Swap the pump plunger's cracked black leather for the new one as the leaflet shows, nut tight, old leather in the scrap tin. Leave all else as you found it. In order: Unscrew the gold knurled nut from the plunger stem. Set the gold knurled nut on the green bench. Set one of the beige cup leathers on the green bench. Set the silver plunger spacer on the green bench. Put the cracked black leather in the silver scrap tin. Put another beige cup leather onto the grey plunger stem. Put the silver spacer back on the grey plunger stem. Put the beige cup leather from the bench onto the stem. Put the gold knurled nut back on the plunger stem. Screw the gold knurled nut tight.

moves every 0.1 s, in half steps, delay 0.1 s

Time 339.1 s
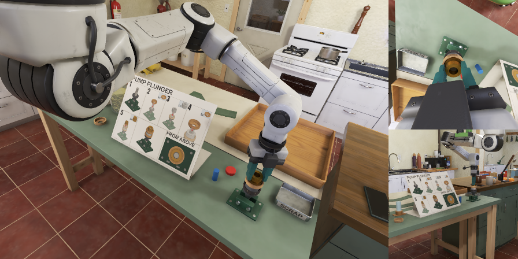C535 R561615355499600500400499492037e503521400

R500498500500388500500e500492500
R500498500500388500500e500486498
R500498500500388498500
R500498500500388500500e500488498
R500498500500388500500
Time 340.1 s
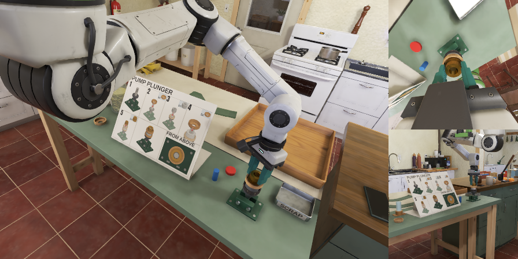C535 R562615355500600500556500417037e504516399

R498498500498388500500
R498498500498388500500e505486493
R500498500500388500500
R500498498500388500500e508482491
R500498500500386500500
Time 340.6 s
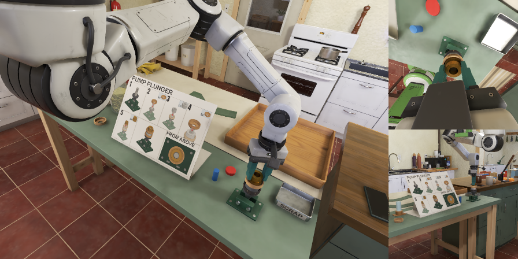C535 R561615355500600500600500507037e505513397

R498500500500394500510e505484493
R500500500500434500508
hold
hold
R500498498500508500500
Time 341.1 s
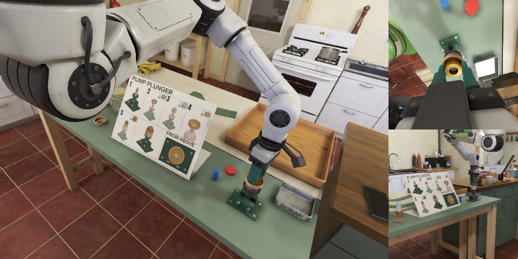C535 R561615355500600500571500571045e506510396

R500498498500544500500
R498500500500582500500e495508505
R498500502500600500500
R500498500500604500500
R500500500500604500500e495516507
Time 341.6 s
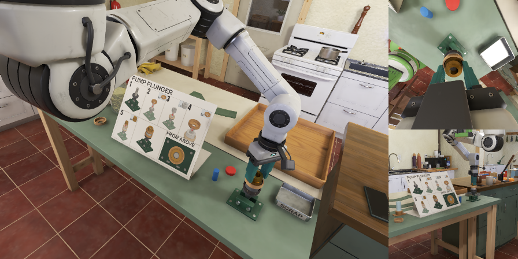C535 R561614355500600500596500527045e505512397

R500500500500604500500
R500498500500604498500e498506502
R500500500500604498500
R500500500502606500500
R500500500502604500500e497510504
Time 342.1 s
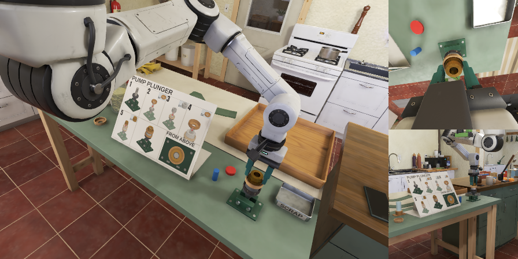C535 R561614355501600500577499436045e504515399

R500498498500604500500
R498498498500604500500e497510504
R500500500500604500500e497508504
R500500500500604500500
R500500500502606500500e498504502
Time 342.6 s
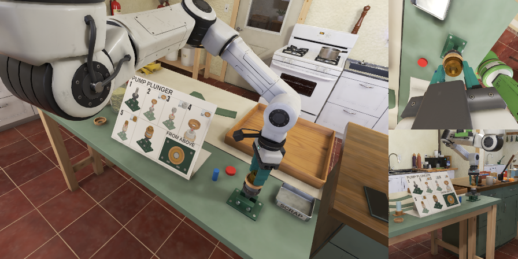C535 R561614355500600499490499401045e503518400

R500500500502606498500
R500498500500604500500e498504502
R500498500500604500500
R500500500500604500500e500508502
R498500500500604500500
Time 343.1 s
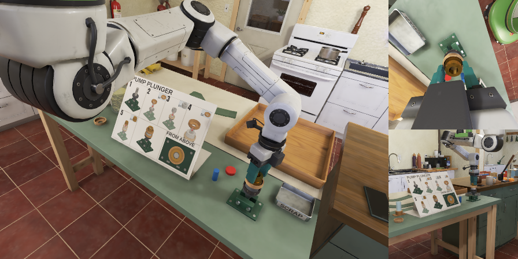C535 R561614355500600500412500453045e502520400

R500500500500604500500e500502500
R500500500500604500500
R500498500502604498500e498504502
R500498500500604498500e498502502
R500500500500606500500
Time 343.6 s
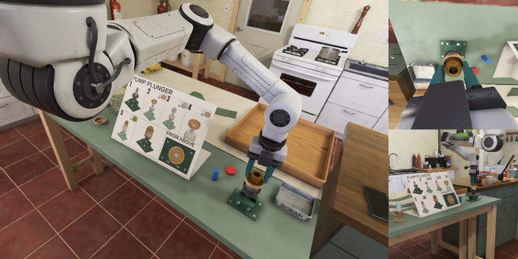C535 R561614355499600500407500538045e502522401

R500500500500604500500e498506502
R500500500500604500500
R500500498500598500460e500498500
R500500500500566500460
R500498500500530500460
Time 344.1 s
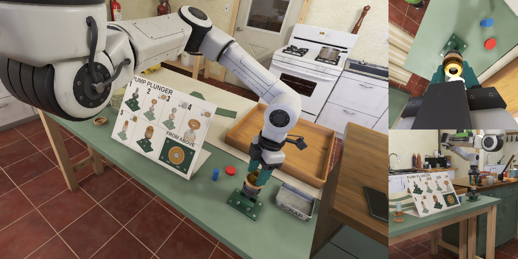C535 R561615355500600500487500599045e501523401

R498498500500510500500
hold
R500500500500500500462
hold
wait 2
R500500500500456500500
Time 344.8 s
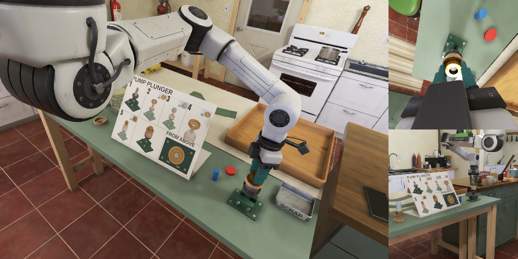C535 R561614355500600500501500600037e501523401

R500500500500412500500e502496498
R500500500500396500500
R500500500500396500500e502494498
R500498500500396500500
R500498500500396500500e502496498
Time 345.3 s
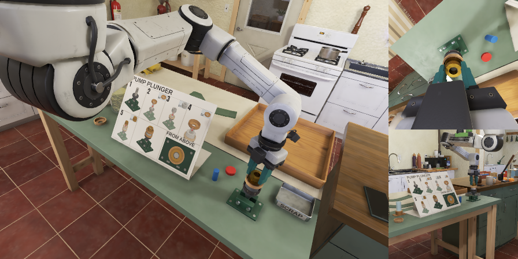C535 R561614355500600500436500577037e502522401

R500498500500396500500e502494498
R500498500500396500500e502494498
R500500500500396500500e502494498
R500500500498396500500e503488496
R500500500498396500500
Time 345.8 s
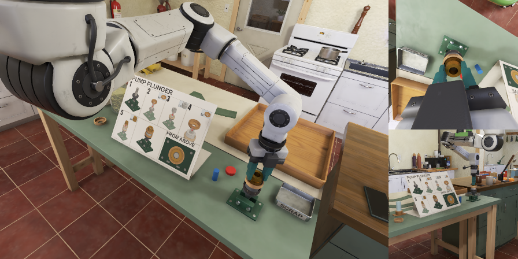C535 R561614355500600500400500491037e502521401

R500500500500396500500
R500500500500396500500e502494498
R500498500500396500500
R500498500500394500500e503488496
R498498500498394500500
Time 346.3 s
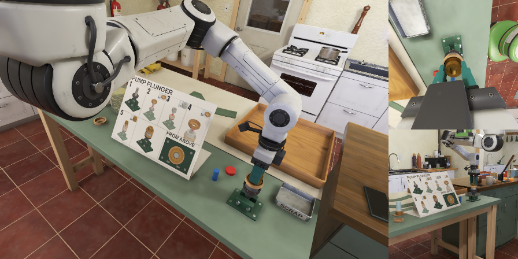C535 R562614355500600500451500413037e503519400

R498500500498396500500e503488496
R498500500498396500500
R498500500498396502500e505488495
R498500500498396502500
R498498500498396500500
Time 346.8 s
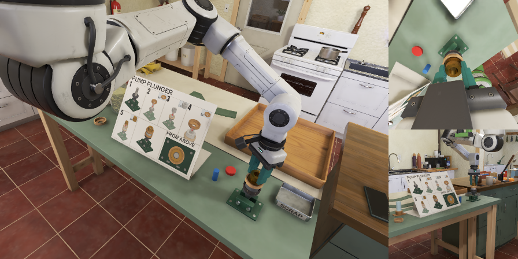C535 R562614355500600500545500411037e504516399

R498498500500396500500e503488496
R498498500498396500500
R500498500498396500500e505488495
R498500500498396500500
R500500500500396500500e505482493
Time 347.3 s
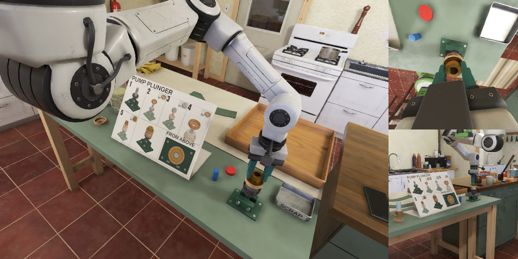C535 R561614355500600500599500487037e505513398

R498500500500396500500
R500498500500402500500
R500496500500438500500e503490496
R500492500
hold
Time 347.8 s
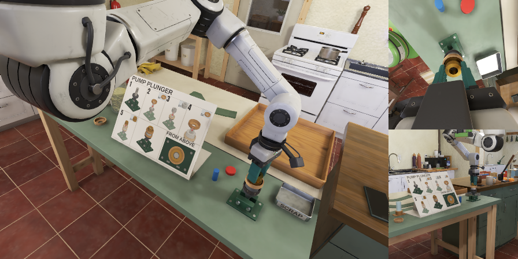C535 R561614355500600500576500565037e506510396

R500496500500500500500
hold
hold
R498480500
R496460499500502500500
R481450505500512500500
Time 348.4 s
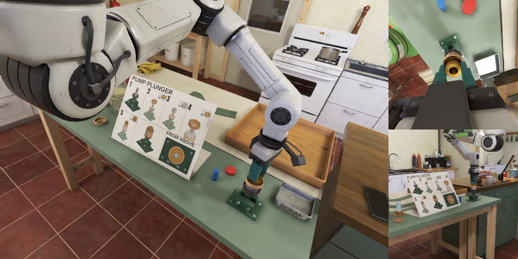C535 R561612355500600500575500566037e505508396

R464452512500524500500
R440464520500532500500e434484530
R425480524500534500500e425496534
R419502527500536500500e426502532
R423518526500536500500e435504526
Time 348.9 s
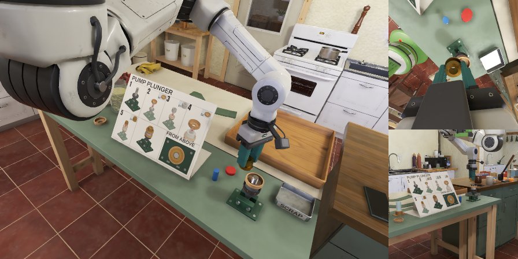C535 R549602359500600500587500549037e491503402

R436544522500536502500e456518521
R451564516500536502500e479534517
R468576509500536500500e496548513
R481582503500536500500e511556510
R490586500500534500500e519560505
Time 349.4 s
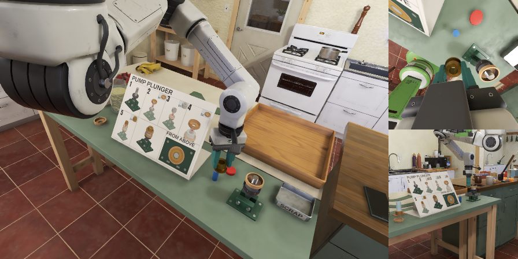C535 R534615364500600500599500516037e481510408

R498586502500534500500e522564502
R498584502502534500500e525562498
R500578500502532500500e510568502
R500560500500520498500
R500542500500506498514e491548503
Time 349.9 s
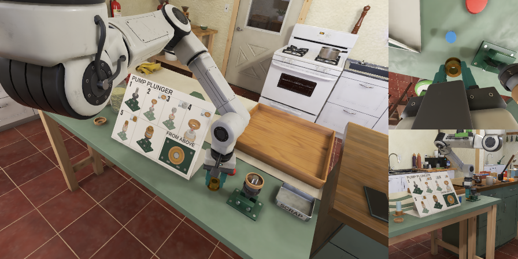C535 R533638365500600500599500484037e486527408

R500524498500500500500
R500516498
R500508500
hold
hold
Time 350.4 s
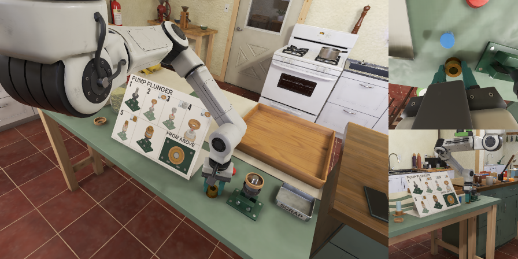C535 R533646364500600500598500481044e486535408

hold
hold
hold
R500484500
R500466500
R500444500
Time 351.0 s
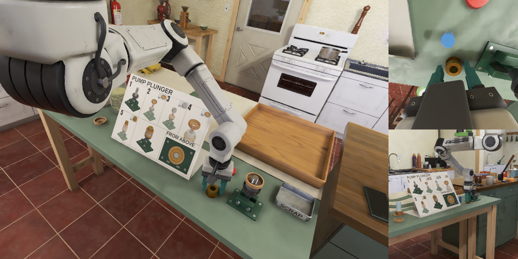C535 R533644365500600500598500482051e485534408

R500426500
R505414497e490434500
R511410496e497426495
R524412492
R541418486500500500520
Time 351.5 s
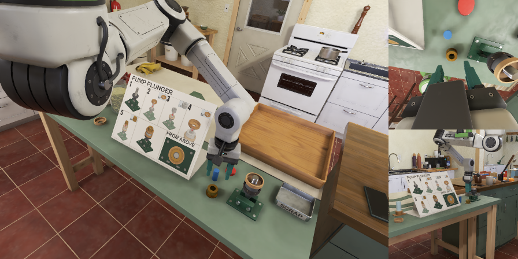C535 R534622364500600500598500482051e482520409

R560440480
R577460474e559486475
R584482469
R584498471
R566512479
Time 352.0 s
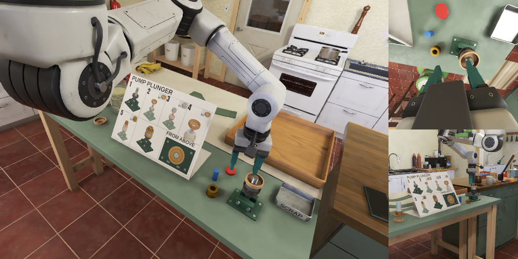C535 R551611359500600500598500481060e493513404

R545522485
R524532492e526520488
R509538497500500500460
R500530500500500500460
R498520500500500498460
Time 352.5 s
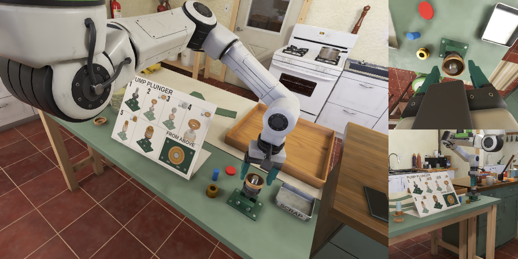C535 R561618355500600500598500481071e503520400

R498510500
R500504500500500500500
R500500500500500500460
R500500500500500500460
R500500500500500500490
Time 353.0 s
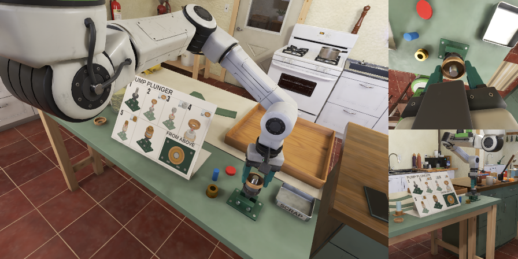C535 R561620355501600500598499481056e504522400

R500500500500500500490
R500500500500500500490
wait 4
R500488500
R500476500
R500462500
R502454498e496466497
R514456488
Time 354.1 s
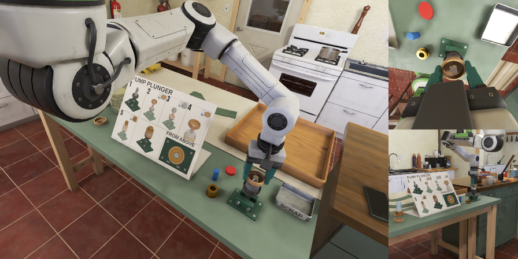C535 R561616355501600500598499481056e503520400

R533470473
R556486457
R574498445e568518455
R578518442e576528444
R576536446e573540441
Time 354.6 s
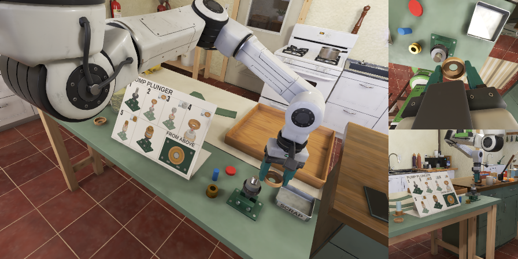C535 R573609347500600500598500481056e512518393

R562560454e559552447
R551576464e551560452
R535590473e537570459
R523598484e524568467
R511598492e514566474
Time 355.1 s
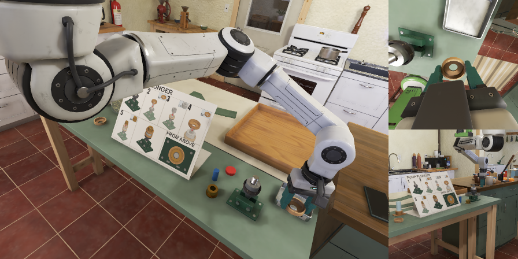C535 R588626335500600500598500482056e528532379

R505586497e508556479
R500568498e505546483
R500544502500500500512
R500528502
R498518500
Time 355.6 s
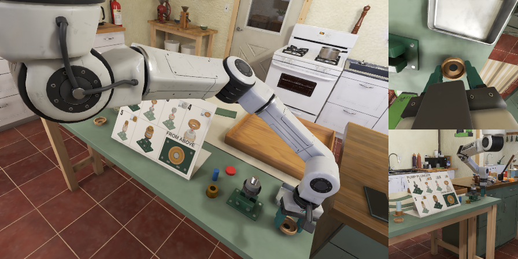C535 R590645334500600500598500481056e530546374

R500508500
hold
hold
hold
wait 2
R500484500
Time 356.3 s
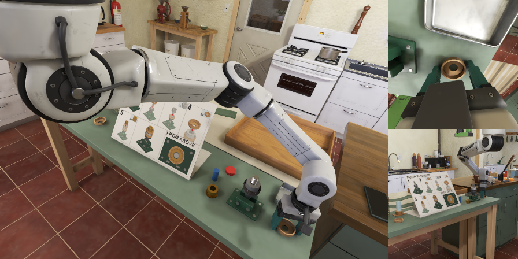C535 R590649334500600500598500481068e530548373

R500464500
R498440500e497456516
R496422501e497442518
R490406509e487436528
R483402515
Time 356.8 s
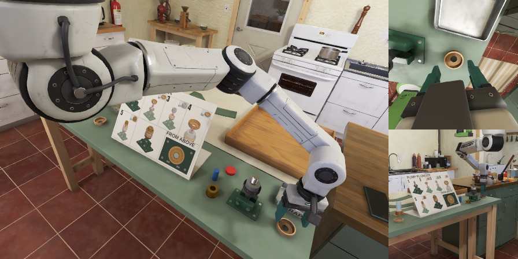C535 R589634335500600500598500481068e530540376

R468408523
R456416531500500500490e461430542
R442434543
R431454551
R422476556e428468557
